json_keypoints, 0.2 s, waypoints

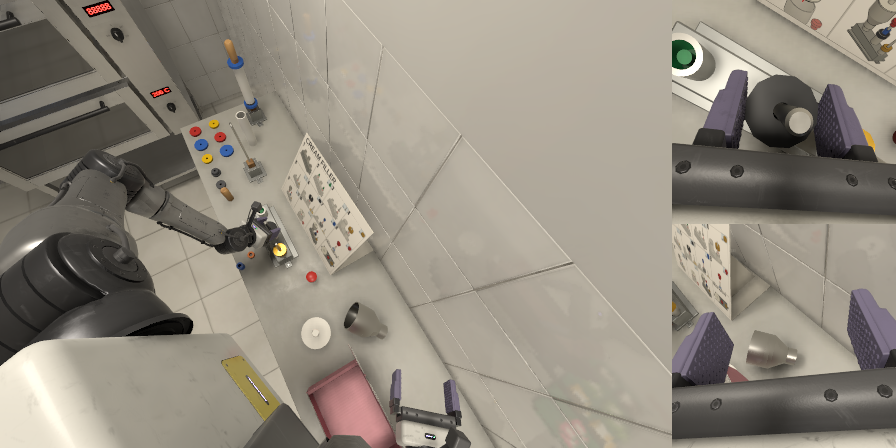R 250 -155 394, 77 54 -35, 57 -82 0, 94. L 268 439 127, 68 6 -73, 9 -100 0, 54. Base. Head 45 69. Camera 199 40 1010, 26 26 -93, 71 -71 0
{"right": {"points": [157.4, -219.4, 435.8, 217.2, -108.3, 394.2, 282.4, -201.9, 394.1]}, "left": {"points": [186.5, 431.3, 214.5, 271.3, 401.7, 126.7, 264.6, 475.6, 126.7]}, "base": [0.0, 0.0, 0.000], "head": [0.784, 1.200]}

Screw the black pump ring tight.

{"right": {"points": [158.2, -219.6, 436.2, 218.0, -108.5, 394.6, 283.1, -202.1, 394.6]}, "left": {"points": [190.3, 458.5, 215.5, 260.3, 403.4, 127.7, 278.4, 471.7, 127.7]}, "head": [0.782, 1.200]}
